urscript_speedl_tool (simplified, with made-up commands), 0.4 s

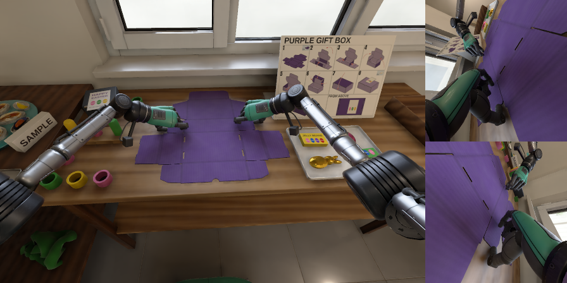R 139 500 538, -16 88 44, -99 -12 -12, 33, tips 14 14 108, 16 79 107, 6 44 74, -10 40 66, -22 39 60. L -141 500 499, 11 89 44, -99 13 0, 31, tips 15 -15 107, 16 -78 107, 6 -44 74, -10 -40 66, -21 -39 60. Base. Head -3 40. Camera 503, 1 75 66, 100 -1 0

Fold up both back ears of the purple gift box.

right: speedl(in_tool([0.003, 0.007, -0.004, 0.00, 0.00, 0.00]), a=5)
right: rq_move(175)
right: set_thumb([0.005, 0.002, -0.002])
right: set_index([0.000, 0.000, 0.000])
right: set_middle([0.000, 0.000, 0.000])
right: set_ring([0.000, 0.000, 0.000])
right: set_little([0.000, 0.000, 0.000])
left: speedl(in_tool([0.005, 0.005, -0.003, 0.00, 0.00, 0.00]), a=5)
left: rq_move(175)
left: set_thumb([0.002, -0.002, 0.001])
left: set_index([0.000, 0.000, 0.000])
left: set_middle([0.000, 0.000, 0.000])
left: set_ring([0.000, 0.000, 0.000])
left: set_little([0.000, 0.000, 0.000])
set_base([0.000, 0.000, 0.000])
set_head([0.00, 0.00])
